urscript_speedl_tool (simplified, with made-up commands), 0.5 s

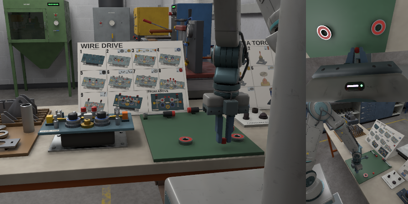R 188 314 773, 0 100 0, 99 0 13, 15. Base. Camera 358, 0 27 96, 100 1 0

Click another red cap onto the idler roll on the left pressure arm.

speedl(in_tool([0.080, -0.212, -0.092, 0.00, 0.00, 0.00]), a=5)
rq_move(237)
set_base([0.000, 0.000, 0.000])
